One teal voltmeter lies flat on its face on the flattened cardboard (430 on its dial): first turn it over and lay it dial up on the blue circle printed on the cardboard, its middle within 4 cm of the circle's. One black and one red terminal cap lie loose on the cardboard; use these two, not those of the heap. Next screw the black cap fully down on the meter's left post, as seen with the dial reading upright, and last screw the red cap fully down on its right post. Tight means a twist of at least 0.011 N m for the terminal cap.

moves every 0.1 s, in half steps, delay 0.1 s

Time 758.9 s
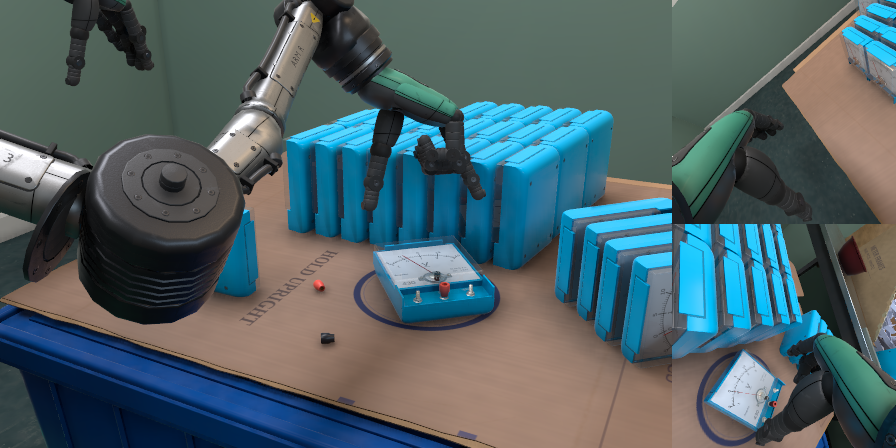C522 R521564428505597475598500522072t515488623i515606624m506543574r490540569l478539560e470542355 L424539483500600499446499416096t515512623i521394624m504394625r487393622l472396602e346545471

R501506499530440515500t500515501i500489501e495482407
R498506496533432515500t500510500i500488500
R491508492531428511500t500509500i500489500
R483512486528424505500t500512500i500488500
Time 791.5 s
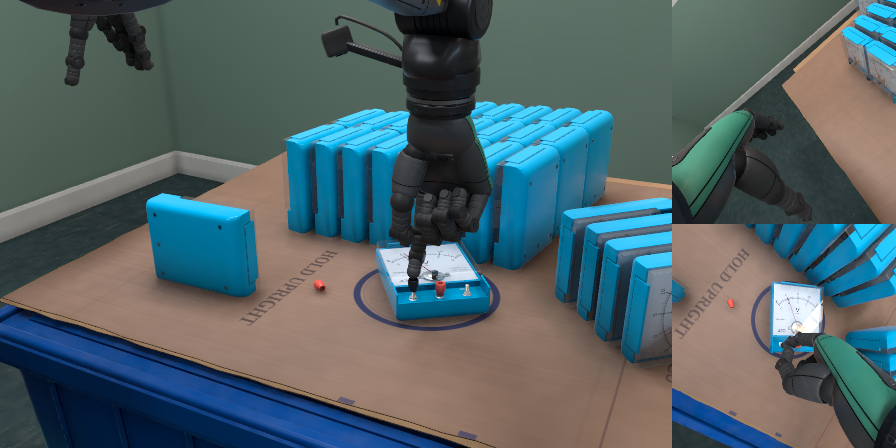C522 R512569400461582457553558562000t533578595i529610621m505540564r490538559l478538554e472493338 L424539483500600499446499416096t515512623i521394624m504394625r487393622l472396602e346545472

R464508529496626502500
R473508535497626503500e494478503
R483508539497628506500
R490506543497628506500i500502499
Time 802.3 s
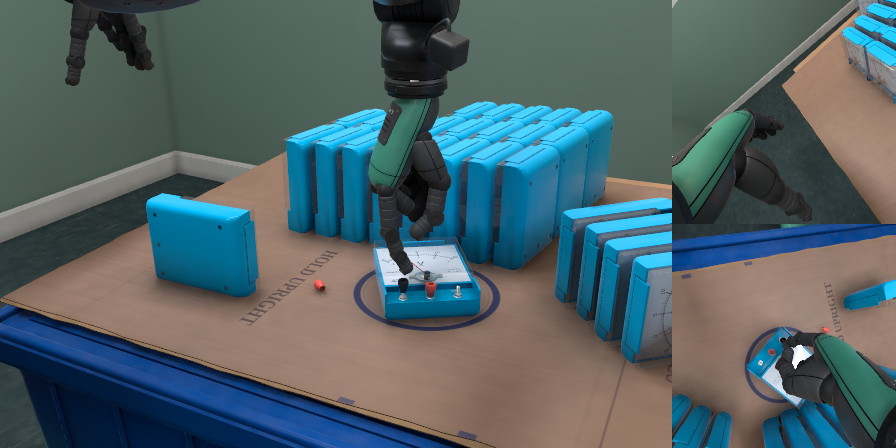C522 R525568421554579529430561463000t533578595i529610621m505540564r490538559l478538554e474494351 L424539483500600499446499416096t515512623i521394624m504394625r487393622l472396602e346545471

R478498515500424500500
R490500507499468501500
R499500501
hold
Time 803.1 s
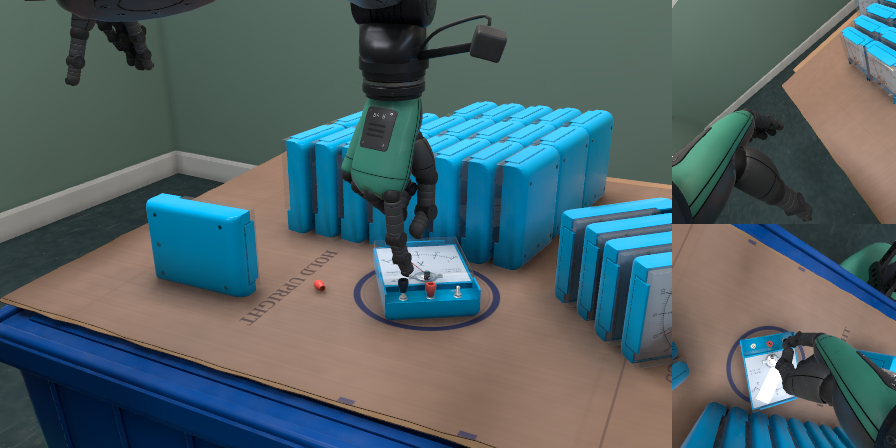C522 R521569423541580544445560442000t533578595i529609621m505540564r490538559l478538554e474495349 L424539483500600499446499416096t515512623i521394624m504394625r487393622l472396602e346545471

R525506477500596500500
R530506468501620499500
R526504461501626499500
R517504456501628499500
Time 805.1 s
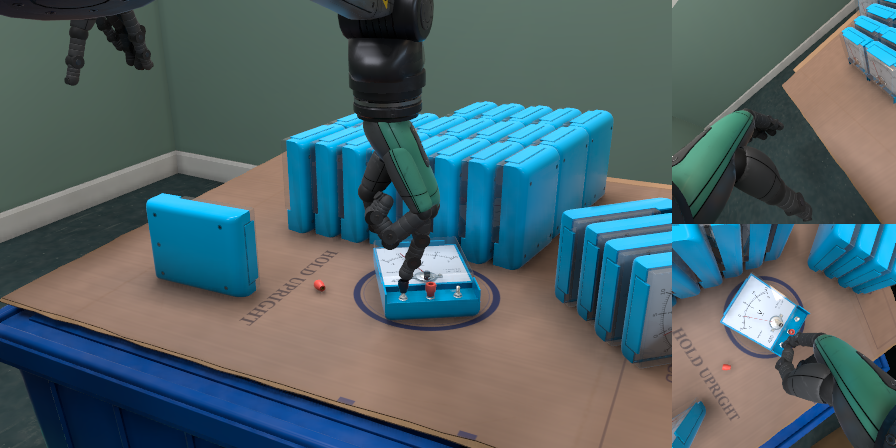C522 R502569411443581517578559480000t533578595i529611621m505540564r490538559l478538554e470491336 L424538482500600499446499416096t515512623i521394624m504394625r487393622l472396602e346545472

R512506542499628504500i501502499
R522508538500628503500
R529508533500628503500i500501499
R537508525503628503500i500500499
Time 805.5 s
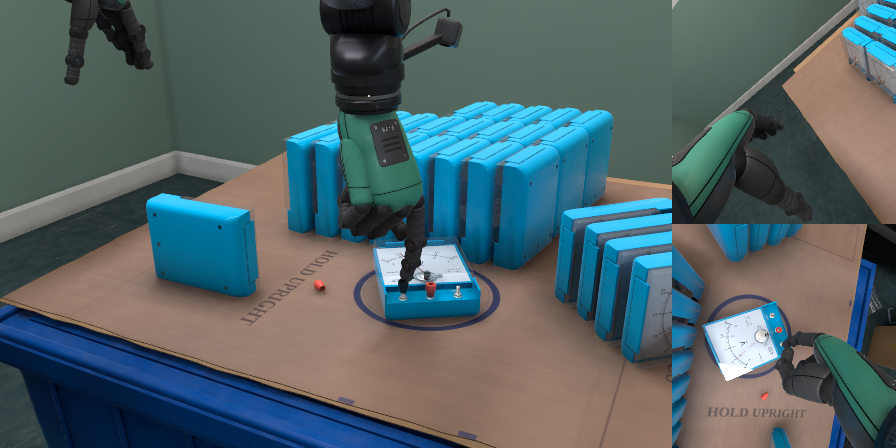C522 R508569422483580557525559424000t533578595i529612620m505540564r490538559l478538554e470483346 L424538482500600499446499416096t515512623i521394624m504394625r487393622l472396602e346545471

R539508517503620503500i500499500
R527508509503578503500i500501500
R511508505503532503500i499499501
Ri499500501
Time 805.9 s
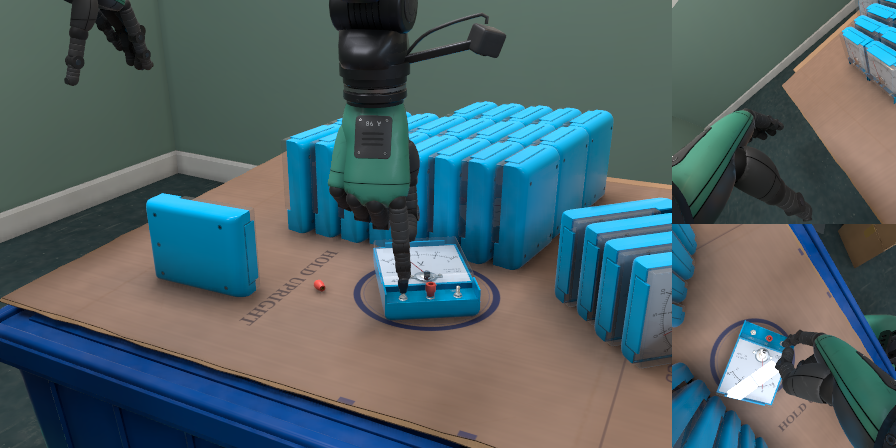C522 R515569424516580557480559422000t533578595i530612620m505540564r490538559l478538554e470481353 L424538483500600499446499416096t515512623i521394624m504394625r487393622l472396602e346545471

Ri499499501
Ri500499501
R500508500
hold
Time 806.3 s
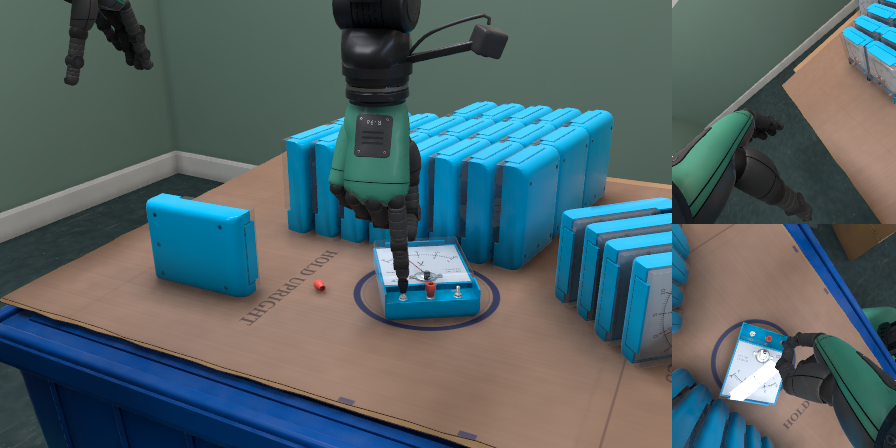C522 R515569424516580557479559422000t533578595i528610622m505540564r490538559l478538554e470481353 L424538483500600499446499416096t515512623i521394624m504394625r487393622l472396602e346545471

R500506500
R500498500
R498490496503494500500
R486488492503456500500i500501499
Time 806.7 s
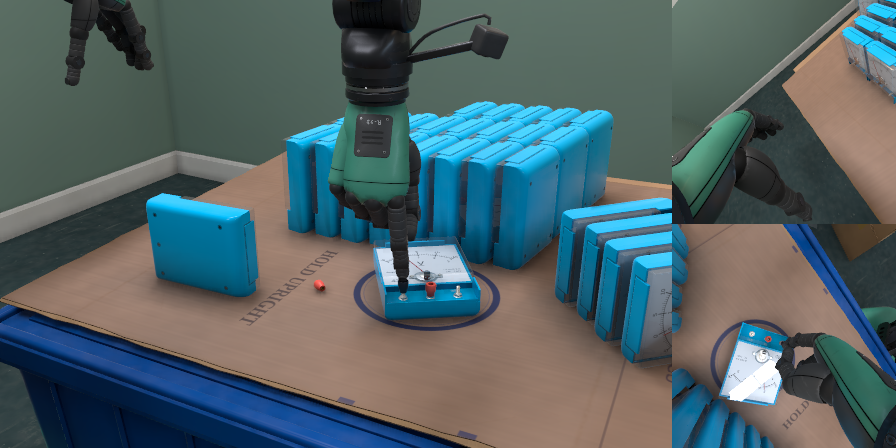C522 R514568424515580558480560422000t533578595i529610622m505540564r490538559l478538554e470481352 L424539483500600499446499416096t515512623i521394624m504394625r487393622l472396602e346545471

R470488488503410500500e497510456
R461494480503382500500e500520450
R465500473500374500500
R474500467500374500500
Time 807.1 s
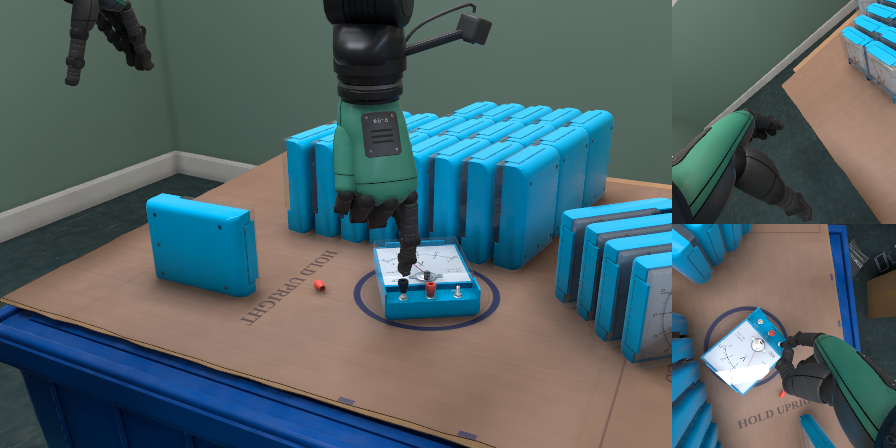C522 R506567420472580554538561430000t533578595i529610621m505540564r490538559l478538554e470485342 L424538483500600499446499416096t515512623i521394624m504394625r487393622l472396602e346545472

R479500461500374500500
R489500459500374500500
R499500458499374501500
R510502457499374501500
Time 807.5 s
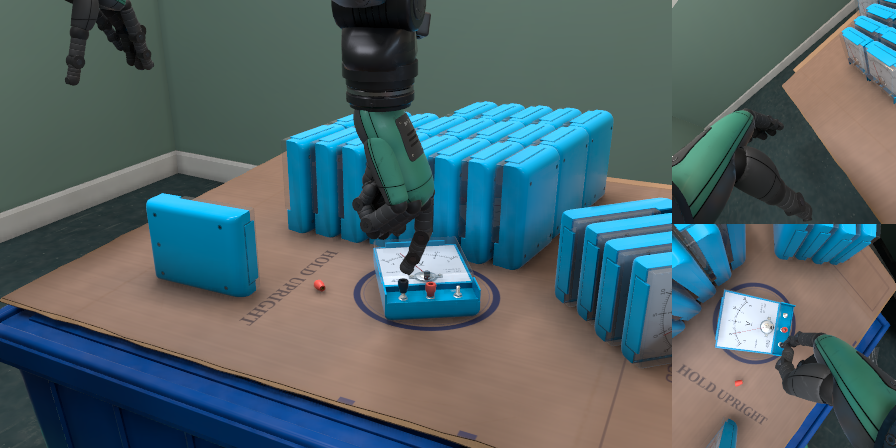C522 R503567410441580512579560485000t533578595i529610621m505540564r490538559l478538554e470491335 L424538482500600499446499416096t515512623i521394624m504394625r487393622l472396602e346545472

R517502459500374500500
R525500465500374500500
R532500472500374500500
R539500482500372500500
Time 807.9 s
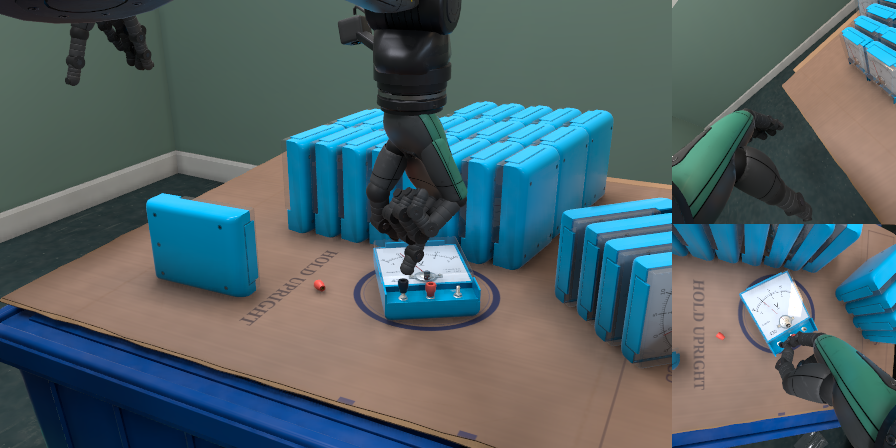C522 R508567401454580462561560552000t533578595i529610621m505540564r490538559l478538554e472493338 L424538482500600499446499416096t515512623i521394624m504394625r487393622l472396602e346545472

R541500489501372501500
R542500499501374501500
R543500507501374499500
R539500517501374499500
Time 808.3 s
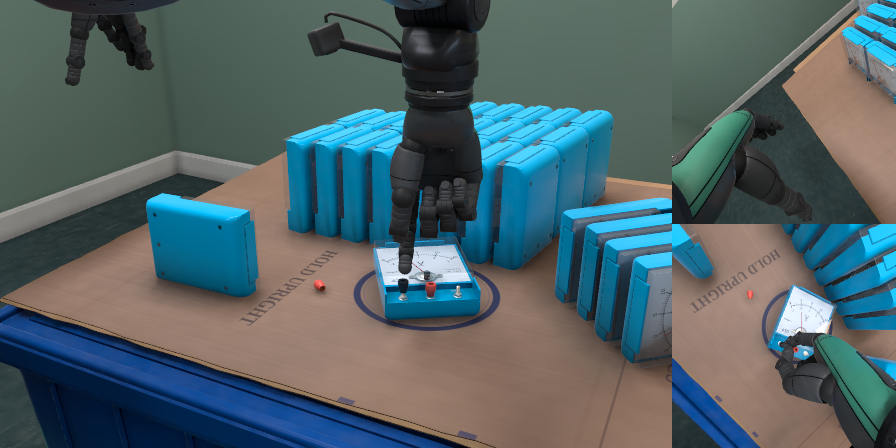C522 R519568400502580440498560580000t533578595i529610621m505540564r490538559l478538554e473493345 L424539483500600499446499416096t515512623i521394624m504394625r487393622l472396602e346545472

R533500526500374500500
R526502533501374501500
R521502539501372501500
R511500541500372500500
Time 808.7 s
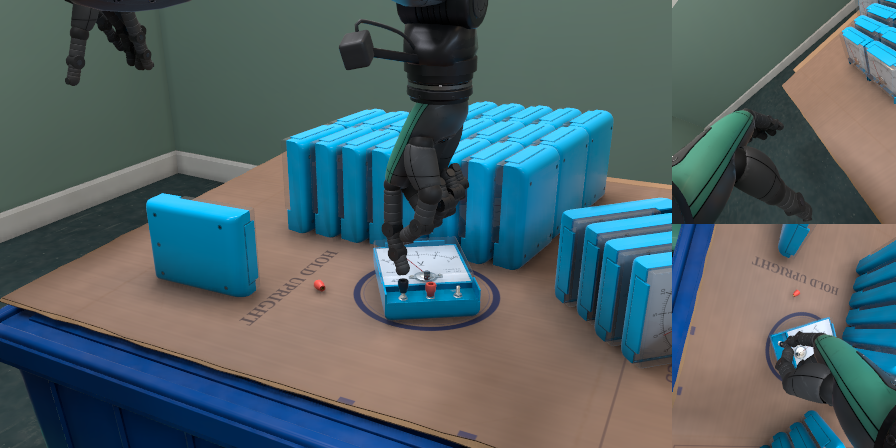C522 R527568407548580464436560549000t533578595i529610621m505540564r490538559l478538554e474494351 L424539483500600499446499416096t515512623i521394624m504394625r487393622l472396602e346545472

R501498542500374500500
R490500543500374500500
R483500539501374501500
R474500533501374501500
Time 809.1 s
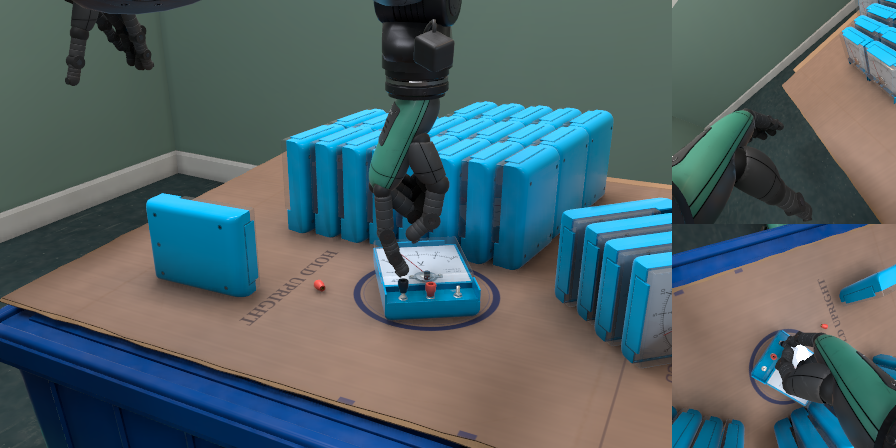C522 R526568418559580515423560480000t533578595i529610621m505540564r490538559l478538554e474494351 L424539483500600499446499416096t515512623i521394624m504394625r487393622l472396602e346545472

R470500526500380500500
R478500518500420500500
R490500507500466500500
hold
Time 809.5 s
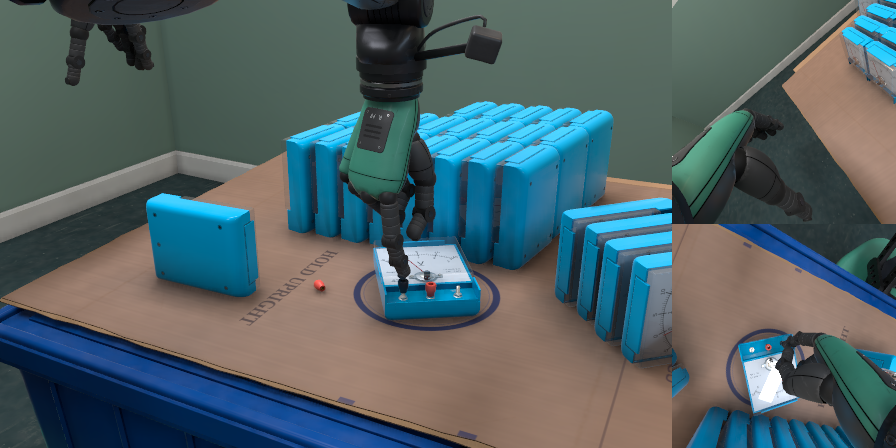C522 R520568423541580545446561441000t533578595i529610621m505540564r490538559l478538554e474495348 L424539483500600499446499416096t515512623i521394624m504394625r487393622l472396602e346545472

hold
R499504501
R501510501500508500500
R514508491500550500500
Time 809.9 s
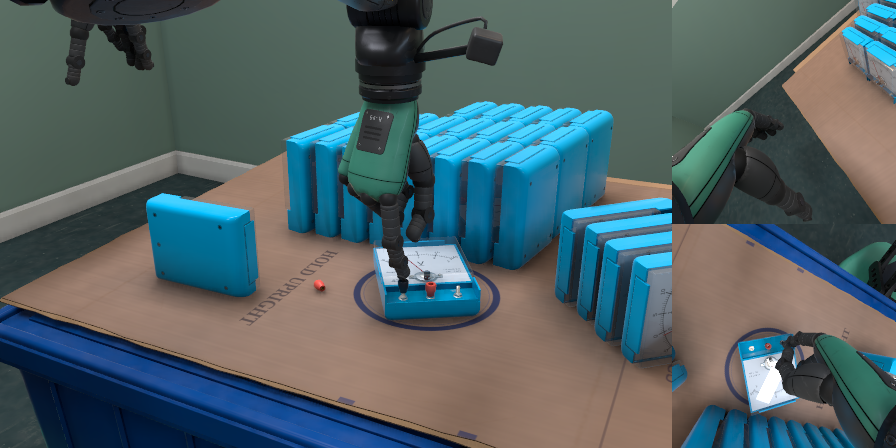C522 R521569423543580543444561444000t533578595i529610621m505540564r490538559l478538554e474495348 L424538482500600499446499416096t515512623i521394624m504394625r487393622l472396602e346545472

R529506478500596500500
R532506467500622500500i499500500
R526506461501626499500
R517504456501628499500
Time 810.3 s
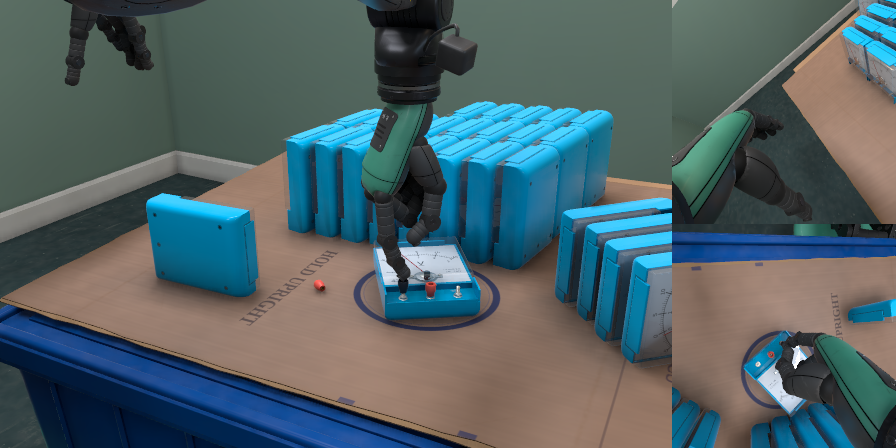C522 R526569416560580504420560495000t533578595i529608622m505540564r490538559l478538554e474494352 L424539483500600499446499416096t515512623i521394624m504394625r487393622l472396602e346545472

R509504453500628497500i500501500
R497504453500628497500
R486504454500628497500i500502500
R478504457500628497500i500503499
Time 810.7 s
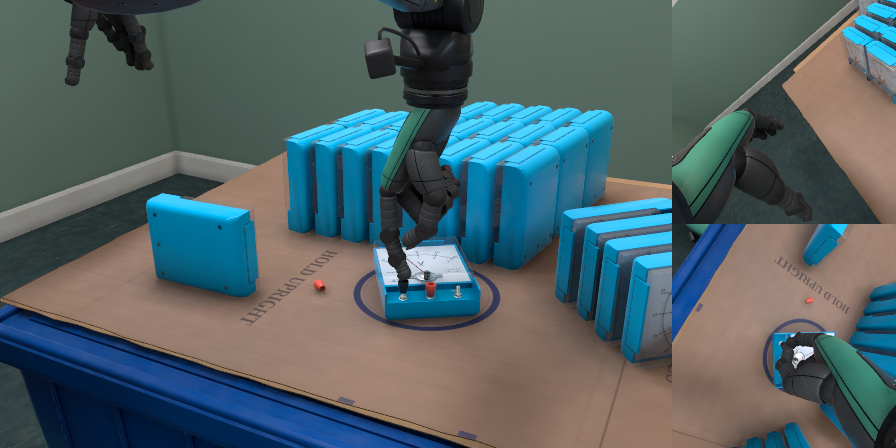C522 R525569405540580457446559559000t533578595i529607622m505540564r490538559l478538554e474494350 L424539483500600499446499416096t515512623i521394624m504394625r487393622l472396602e346545472

R469504463499628499500i500504499
R463504473499628499500i500504499
R457504481497628500500
R455506493497628500500i501504499
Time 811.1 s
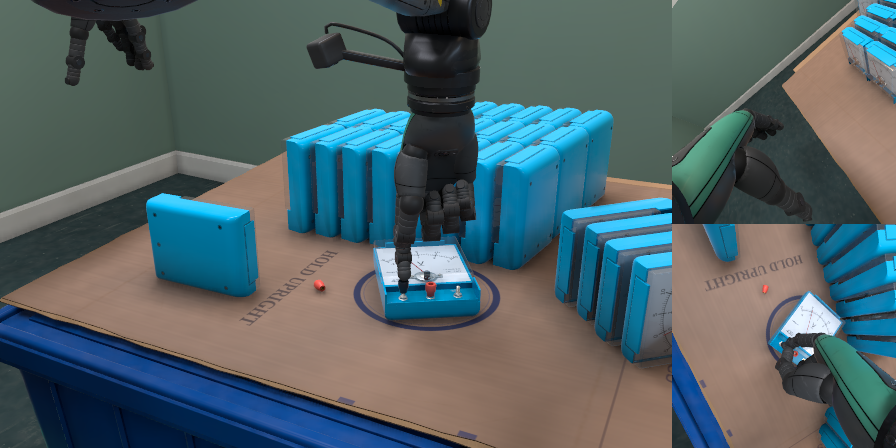C522 R516569399491581442512559580000t533578595i528609622m505540564r490538559l478538554e473494342 L424539482500600499446499416096t515512623i521394624m504394625r487393622l472396602e346545472

R455506501497628500500i501504498e491498466
R456506511497628500500
R459506519496628502500
R467506529496628502500
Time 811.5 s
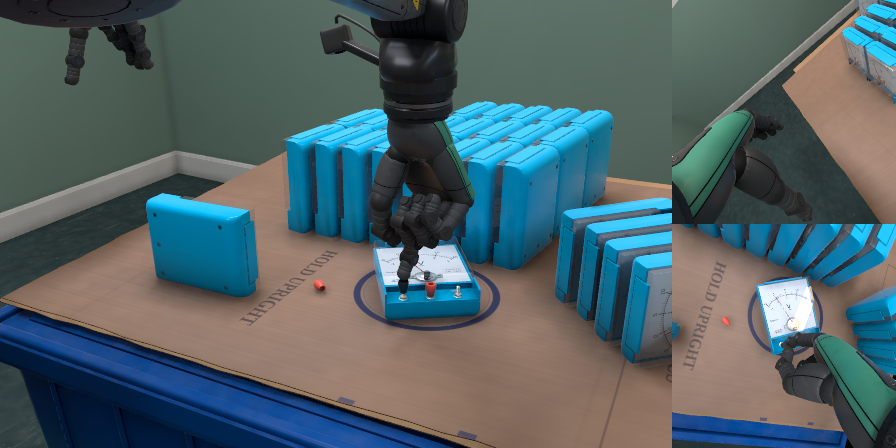C522 R506569402449581472570559541000t533578595i529610621m505540564r490538559l478538554e471494335 L424538482500600499446499416096t515512623i521394624m504394625r487393622l472396602e346545471

R474506536497628503500
R483506541497628503500
R491506544497628503500
R503506544497628503500i500502499
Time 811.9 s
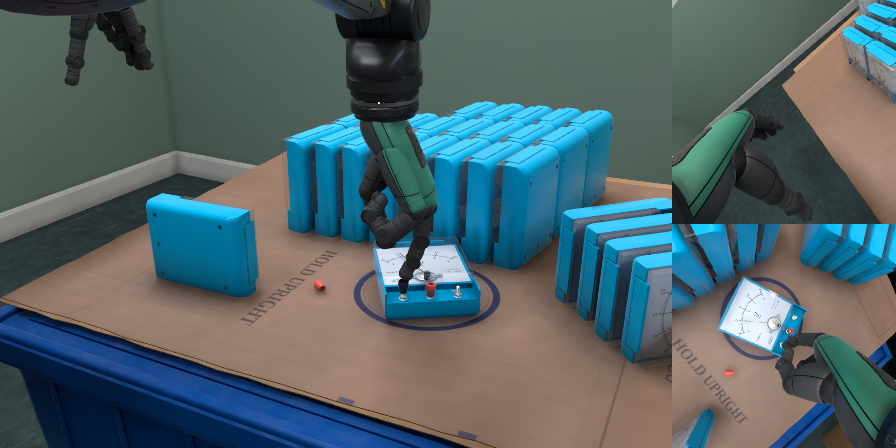C522 R502569413445581523576559472000t533578595i529611621m505540564r490538559l478538554e471491336 L424538482500600499446499416096t515512623i521394624m504394625r487393622l472396602e346545471

R511506541500628503500e500464541
R521508536500628503500i500501500
R529508530500628503500i500499500
R537508525502628504500
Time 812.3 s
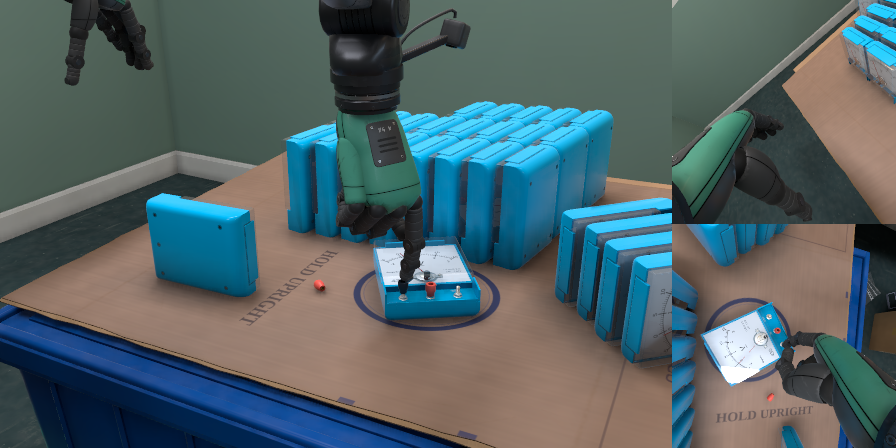C522 R508569422483580557525559424000t533578595i529612621m505540564r490538559l478538554e470484346 L424538482500600499446499416096t515512623i521394624m504394625r487393622l472396602e346545471

R539508517503620503500i499499500
R527508509503578503500
R510506504503532503500
R503506500i500499501
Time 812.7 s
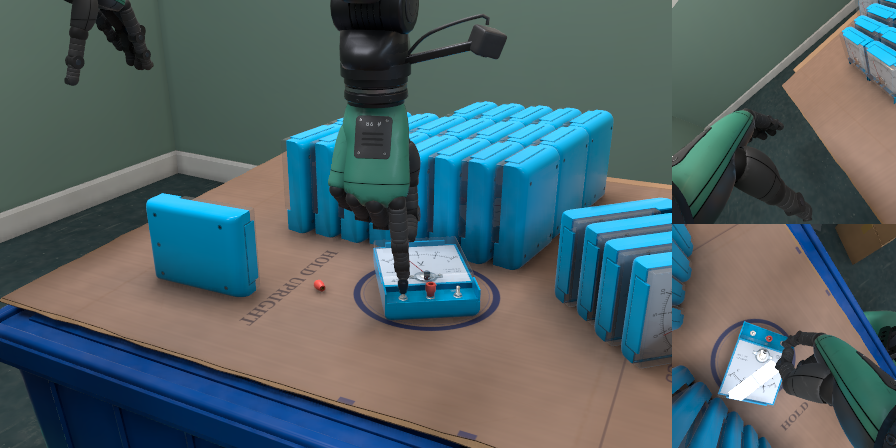C522 R515569424516580557480560422000t533578595i529610621m505540564r490538559l478538554e470481353 L424539483500600499446499416096t515512623i521394624m504394625r487393622l472396602e346545471

R501506501503502500500i500499501
hold
R500506500
Ri500501500
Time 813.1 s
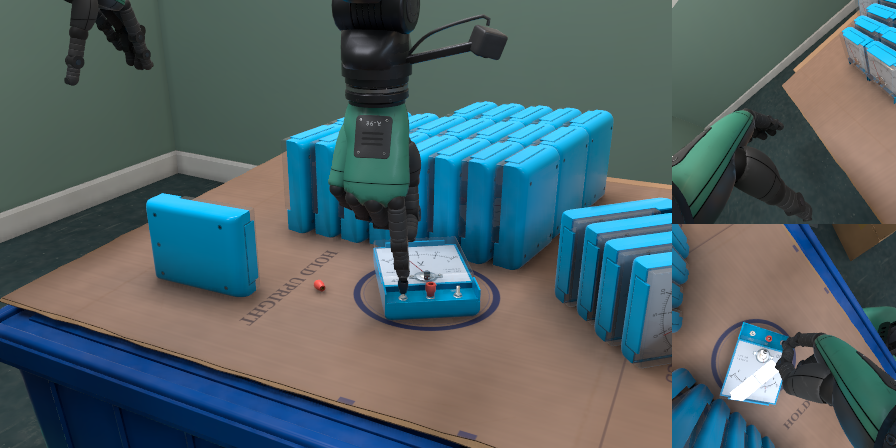C522 R515569425516580557479560422000t533578595i529609622m505540564r490538559l478538554e470481353 L424538483500600499446499416096t515512623i521394624m504394625r487393622l472396602e346545471

R501504499
R500494497
R497482494503492500500i500502499
R484480491503450500500
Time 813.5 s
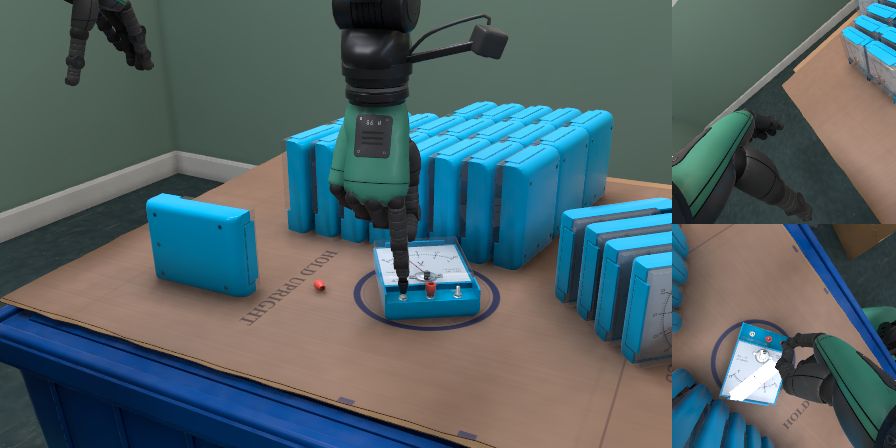C522 R514568424515580558481560422000t533578595i529610622m505540564r490538559l478538554e470481351 L424539483500600499446499416096t515512623i521394624m504394625r487393622l472396602e346545471

R469488487501406501500
R463498478500380500500
R465500473500374500500e500526453
R474500467500374500500e499528458
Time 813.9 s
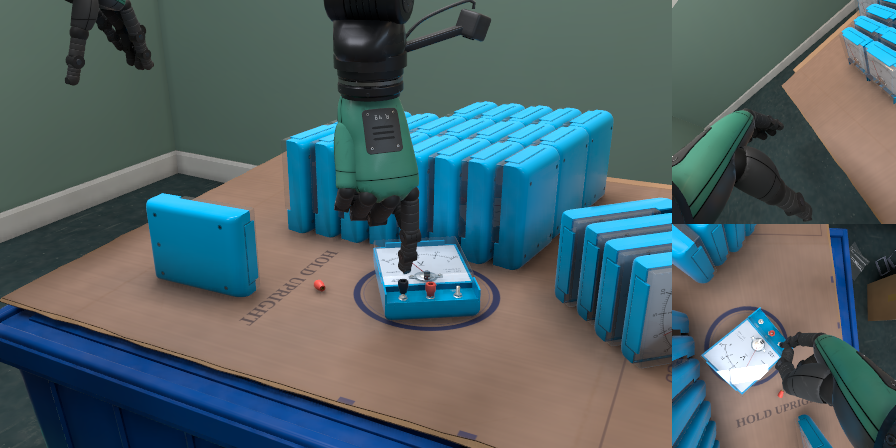C522 R505566419465580549547560435000t533578595i529610621m505540564r490538559l478538554e470485341 L424539482500600499446499416096t515512623i521394624m504394625r487393622l472396602e346545471

R482500461500374500500i500499500e501530465
R490500458500374500500
R497500456499374501500
R509502459499374501500
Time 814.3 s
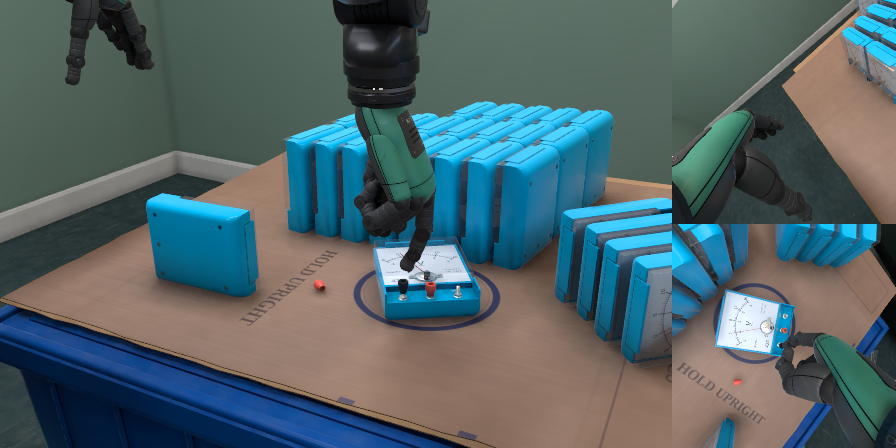C522 R503566408440580504580560496000t533578595i529609621m505540564r490538559l478538554e470491335 L424538482500600499446499416096t515512623i521394624m504394625r487393622l472396602e346545472

R520502461500374500500
R527500465500374500500
R532500472500374500500
R538500481500372500500
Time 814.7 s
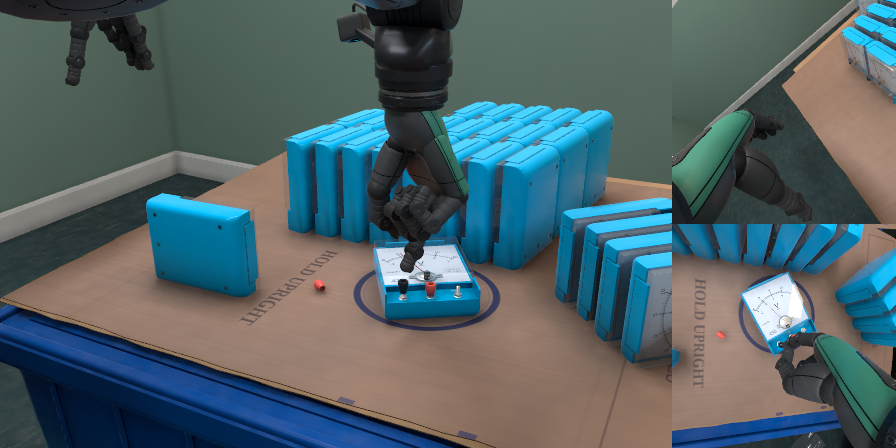C522 R509567401455580460560560553000t533578595i529609621m505540564r490538559l478538554e472493338 L424538483500600499446499416096t515512623i521394624m504394625r487393622l472396602e346545472

R542500490501372501500
R544500500501374501500
R541500509500374500500
R537500519501374499500
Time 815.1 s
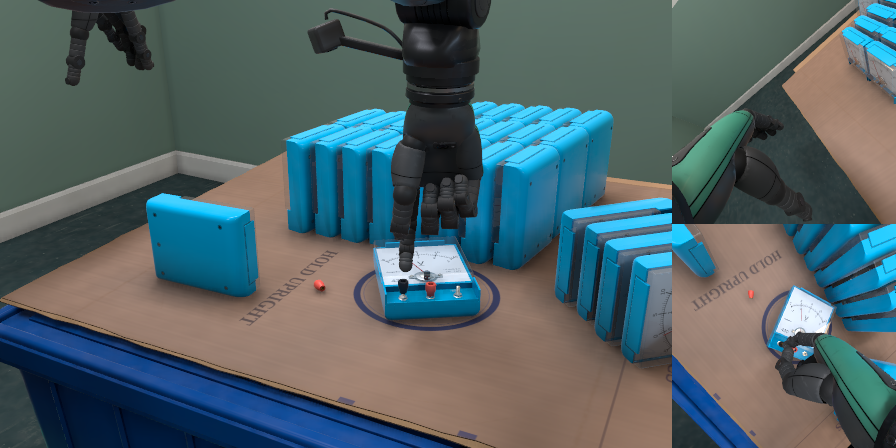C522 R519567400503580440496560580000t533578595i529609621m505540564r490538559l478538554e473493345 L424539483500600499446499416096t515512623i521394624m504394625r487393622l472396602e346545472

R532500527503374500500
R526502533501374501500
R519500538500374500500
R510500542500374500500
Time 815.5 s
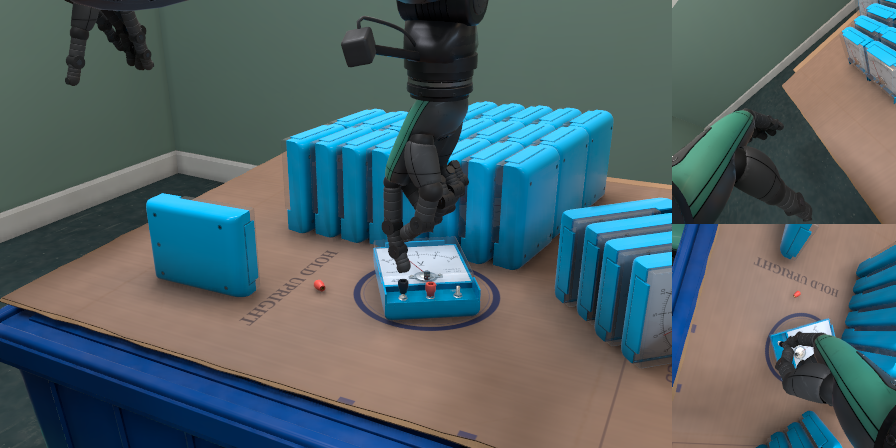C522 R527567407549580465435560547000t533578595i529609621m505540564r490538559l478538554e474493351 L424539483500600499446499416096t515512623i521394624m504394625r487393622l472396602e346545472

R501500542500372500500
R491500541500372500500
R483500539501374501500
R471500533501374501500
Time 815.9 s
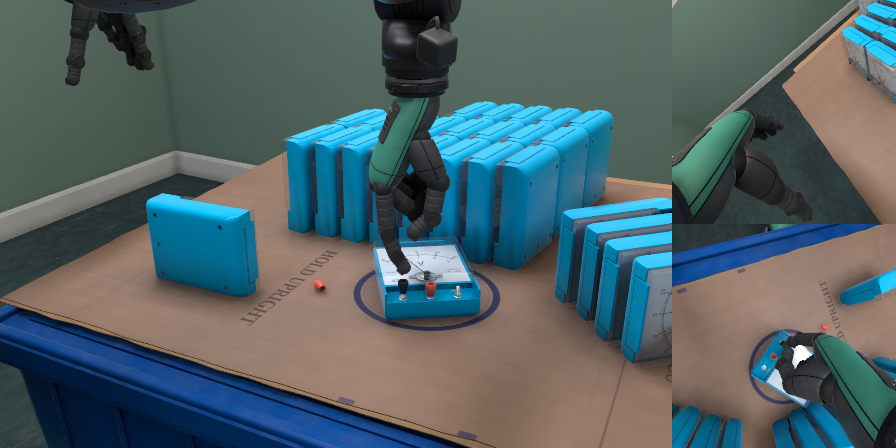C522 R526567418558580516423560479000t533578595i529609621m505540564r490538559l478538554e474494351 L424539483500600499446499416096t515512623i521394624m504394625r487393622l472396602e346545472

R468500528500382500500
R479498516500424500500
R492498506500470500500
hold
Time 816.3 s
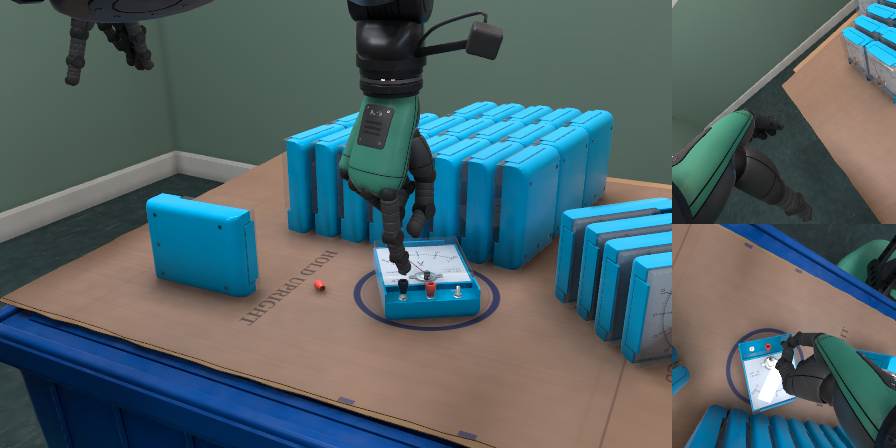C522 R520567423541579545447561441000t533578595i529609621m505540564r490538559l478538554e474495348 L424539483500600499446499416096t515512623i521394624m504394625r487393622l472396602e346545472

hold
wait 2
R499510501
R501518501500508500500
R515516493500550500500
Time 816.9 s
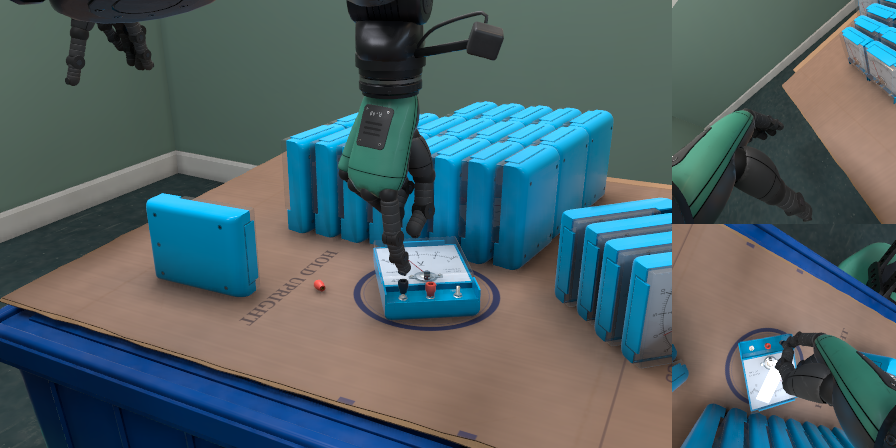C522 R520569423541580545446561441000t533578595i529609621m505540564r490538559l478538554e474495348 L424539483500600499446499416096t515512623i521394624m504394625r487393622l472396602e346545472

R528506479500596500500
R532506467500622500500
R527506460501626499500
R517504456501628499500
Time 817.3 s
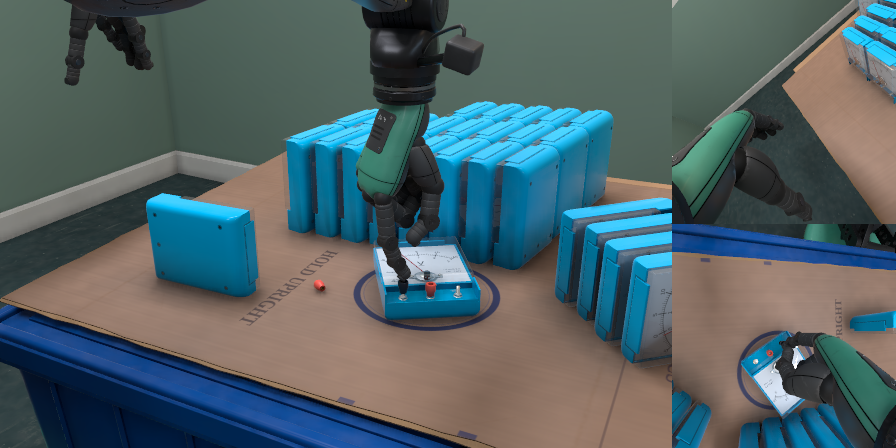C522 R526569417559580510421560486000t533578595i529607622m505540564r490538559l478538554e474494352 L424539483500600499446499416096t515512623i521394624m504394625r487393622l472396602e346545472

R509504453500628497500
R497504453500628497500
R488504455500628497500i500503499
R476504458500628497500
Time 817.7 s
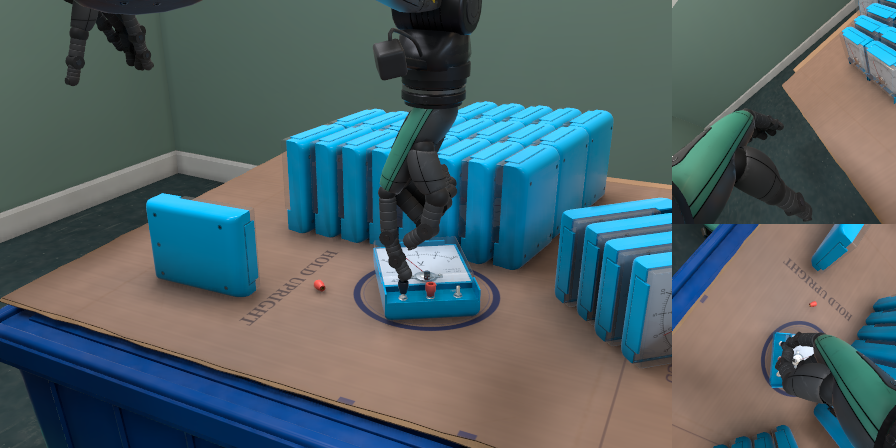C522 R526569406545580461440559553000t533578595i529607622m505540564r490538559l478538554e474494350 L424539483500600499446499416096t515512623i521394624m504394625r487393622l472396602e346545472

R469504463499628499500i500504499
R463504473499628499500i500505499
R457504481497628500500
R455506493497628500500i500505499
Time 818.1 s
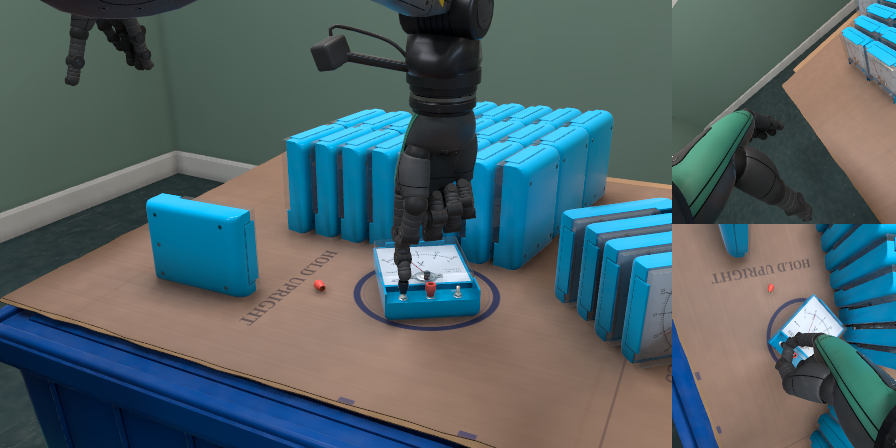C522 R518569399497581442504559581000t533578595i528608622m505540564r490538559l478538554e473494342 L424538482500600499446499416096t515512623i521394624m504394625r487393622l472396602e346545472

R455506501496628499500e491498466
R456506511497626500500i501503498e492498473
R459506519496626502500i500501499e492496479
R467506529497628503500i501502499e494492489
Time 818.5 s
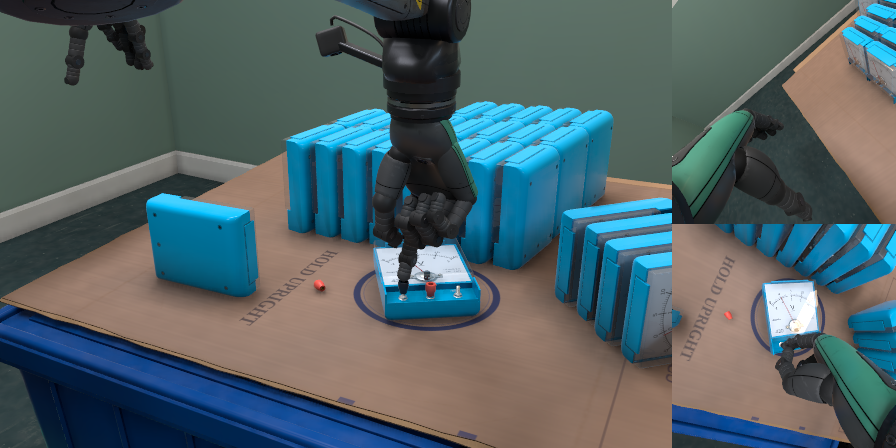C522 R507569402453581466565558549000t533578595i528610622m505540564r490538559l478538554e471494336 L424539482500600499446499416096t515512623i521394624m504394625r487393622l472396602e346545472

R473506535497628503500i501504498
R481506540497628503500
R491508544497628503500i501504498
R503508544499628504500
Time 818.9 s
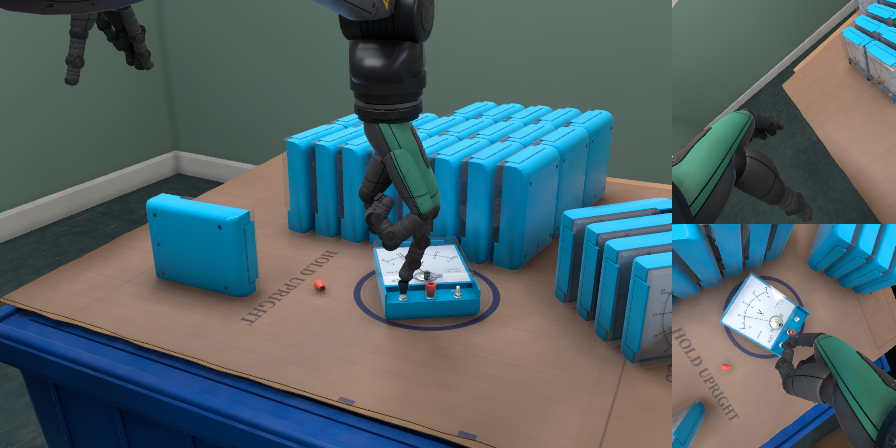C522 R502569411443581517578559480000t533578595i529611621m505540564r490538559l478538554e470490337 L424538482500600499446499416096t515512623i521394624m504394625r487393622l472396602e346545471

R511508541500628503500
R522508538500628503500i501502499
R529508533502626504500
R537508525502626504500i500501500
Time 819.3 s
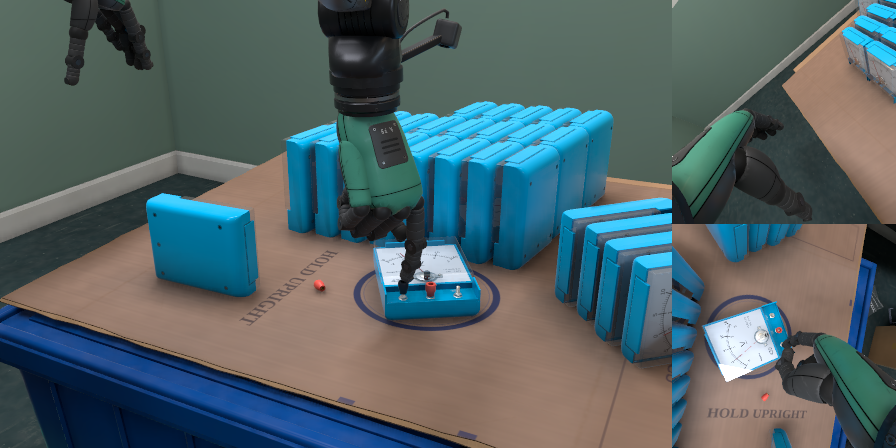C522 R507569421478581555534559427000t533578595i529612620m505540564r490538559l478538554e470484346 L424538482500600499446499416096t515512623i521394624m504394625r487393622l472396602e346545471

R539508517503620503500e499480554
R527508509503578503500i500500501
R510508504503532503500i500499501
Ri499499500
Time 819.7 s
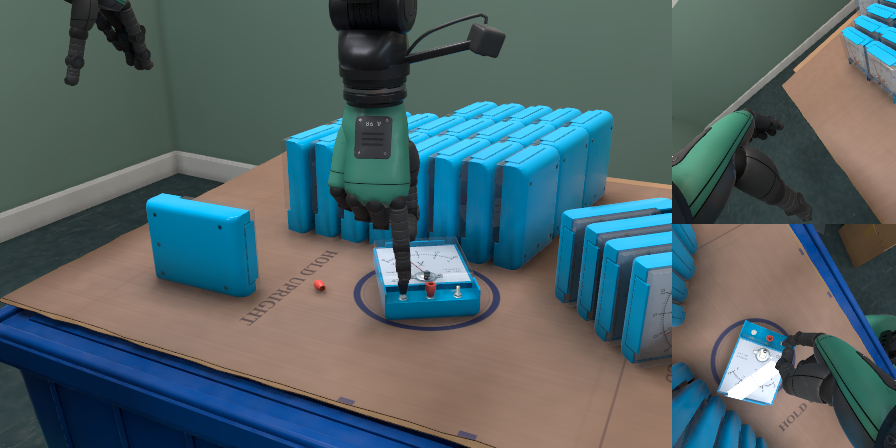C522 R515569424516580557481559422000t533578595i530613621m505540564r490538559l478538554e470481354 L424539483500600499446499416096t515512623i521394624m504394625r487393622l472396602e346545472

R500508500504502501500i499500500
hold
Ri499499500
R500506500i499500500
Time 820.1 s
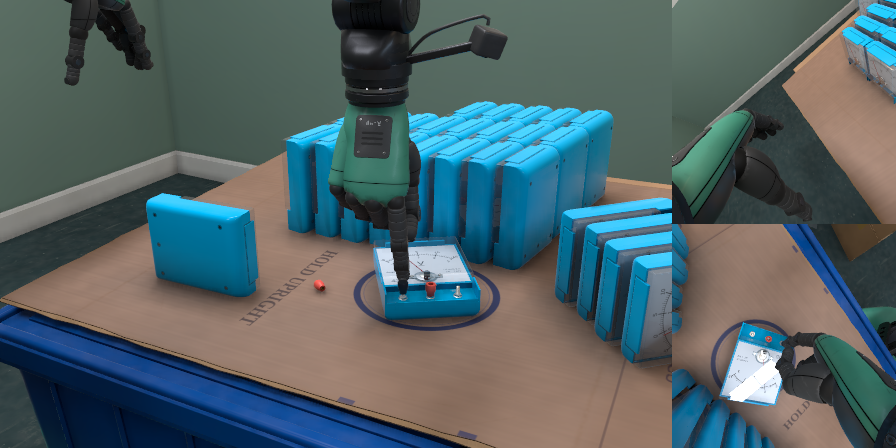C522 R515569424516580557479559422000t533578595i529612621m505540564r490538559l478538554e470481354 L424538483500600499446499416096t515512623i521394624m504394625r487393622l472396602e346545472

R501496499i499499500
R497484494503492500500i500499500
R483480492503450500500
R469486487503404500500
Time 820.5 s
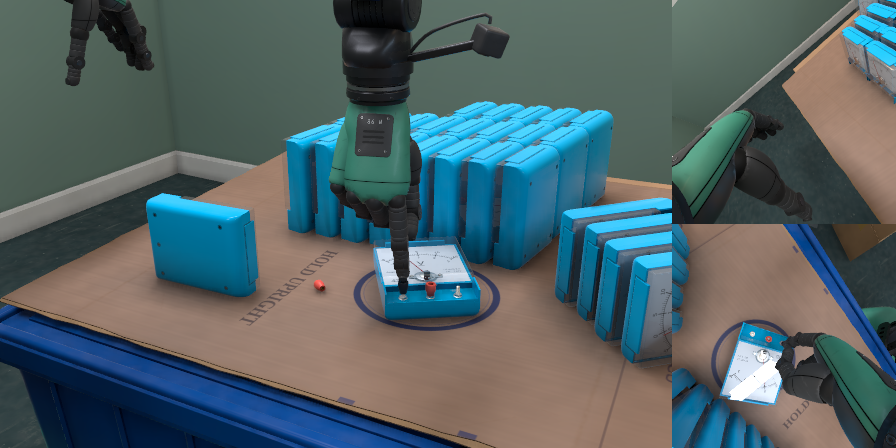C522 R514567424513580558483560422000t533578595i528610621m505540564r490538559l478538554e469481350 L424539483500600499446499416096t515512623i521394624m504394625r487393622l472396602e346545472

R463496478501380501500
R465500473501376501500
R474500467500374500500
R481500462500374500500
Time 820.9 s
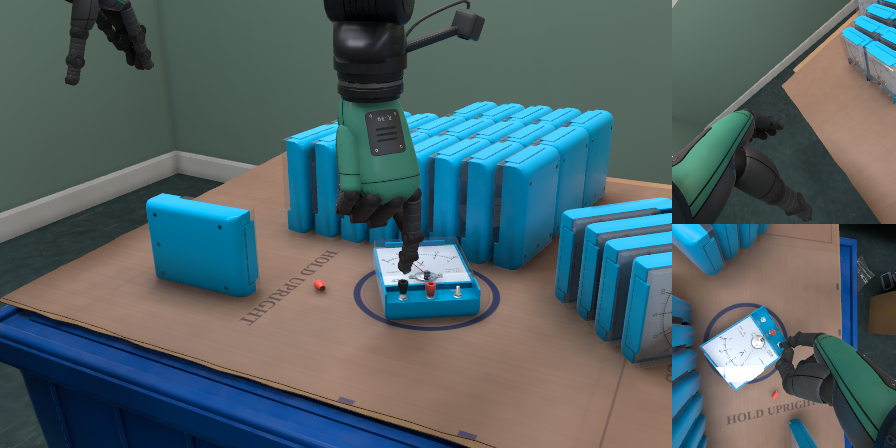C522 R505566419465579550546561435000t533578595i529610621m505540564r490538559l478538554e470487339 L424538482500600499446499416096t515512623i521394624m504394625r487393622l472396602e346545471

R490500458500374500500
R500500456500374500500
R510502457500374500500
R517502461500374500500
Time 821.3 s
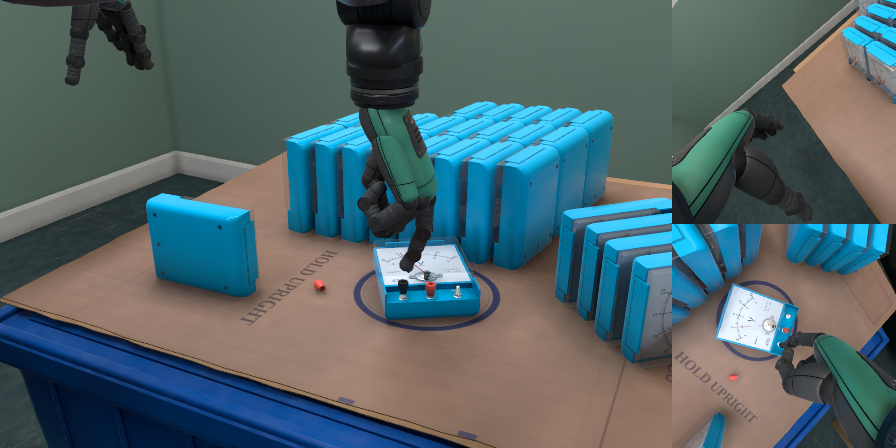C522 R504567407440580498580560505000t533578595i529610621m505540564r490538559l478538554e471493335 L424538483500600499446499416096t515512623i521394624m504394625r487393622l472396602e346545472

R526500467500372500500
R532500472500372500500
R538500481500374500500
R542500490500374500500
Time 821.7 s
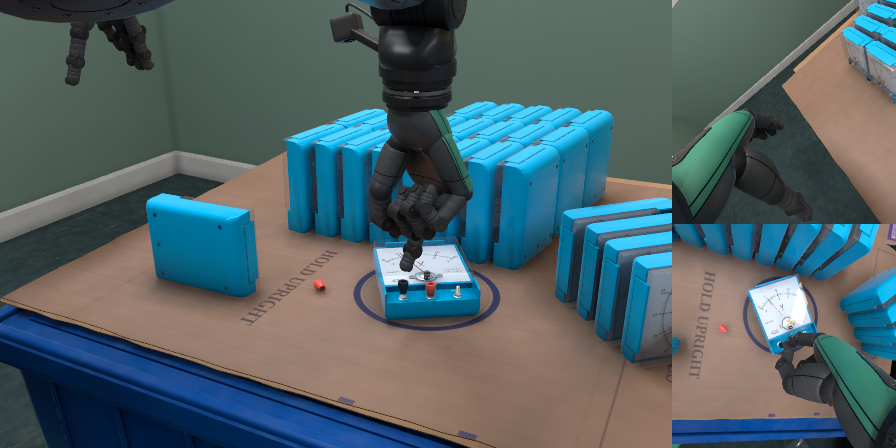C522 R510567400460580456553560560000t533578595i529610621m505540564r490538559l478538554e472493339 L424539483500600499446499416096t515512623i521394624m504394625r487393622l472396602e346545471

R544500500500374500500
R541500509500374500500
R537500519501374501500
R533502526501374501500
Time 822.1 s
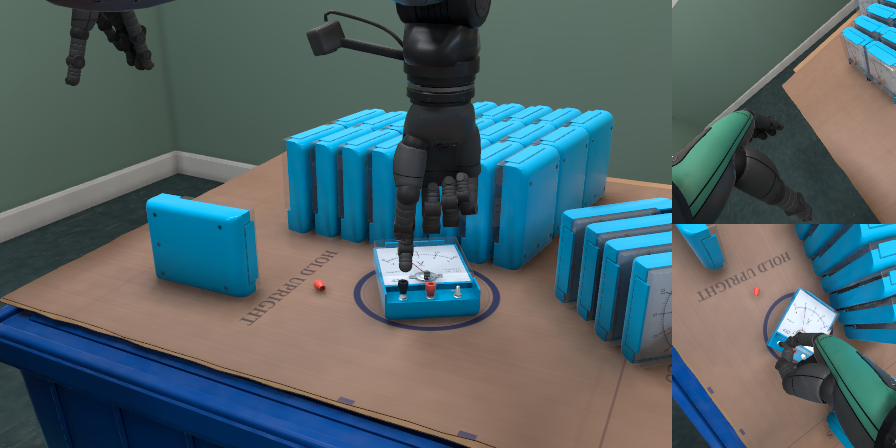C522 R520567400510580441487560579000t533578595i529610621m505540564r490538559l478538554e474493347 L424539483500600499446499416096t515512623i521394624m504394625r487393622l472396602e346545472

R526502533503372500500
R519500538501372499500
R510500542500374500500
R500500544500374500500
